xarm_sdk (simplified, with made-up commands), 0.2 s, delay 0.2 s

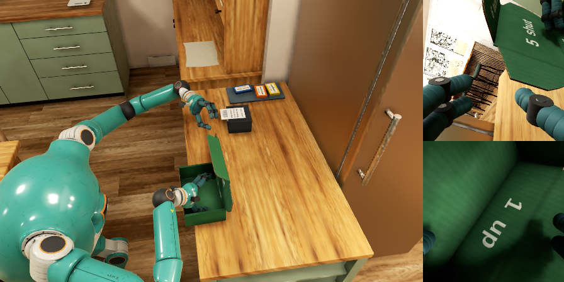R 547 22 916, 64 45 -62, 30 59 75, 109, tips 0 -64 145, 12 63 147, -12 63 147. L 596 260 1061, 41 -91 -10, -38 -8 -92, 39, tips 0 29 145, 12 -28 147, -12 -27 147. Base. Camera 490 -683 1898, 8 70 -71, 99 -14 -3
right.set_servo_cartesian([546.7, 21.9, 915.6, 129.4, 14.0, 136.4])
right.set_gripper_position(737)
right.move_thumb(0.0, -63.8, 145.4)
right.move_index(11.5, 62.6, 146.7)
right.move_middle(-11.5, 62.9, 146.7)
left.set_servo_cartesian([596.1, 260.3, 1060.7, -96.0, -22.2, -153.3])
left.set_gripper_position(262)
left.move_thumb(0.0, 28.6, 145.5)
left.move_index(11.5, -27.5, 146.6)
left.move_middle(-11.5, -27.1, 146.6)
base.move(0.0, 0.0, 0.0)

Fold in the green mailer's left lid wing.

right.set_servo_cartesian([547.3, 22.4, 902.7, 128.8, 12.9, 136.2])
right.set_gripper_position(843)
right.move_thumb(0.0, -78.8, 140.6)
right.move_index(11.5, 62.9, 146.6)
right.move_middle(-11.5, 62.2, 146.4)
left.set_servo_cartesian([621.3, 259.6, 1030.9, -117.1, -45.7, -137.1])
left.set_gripper_position(263)
left.move_thumb(0.0, 28.6, 145.4)
left.move_index(11.5, -27.3, 146.6)
left.move_middle(-11.5, -27.2, 146.5)
base.move(0.1, 0.0, 0.0)
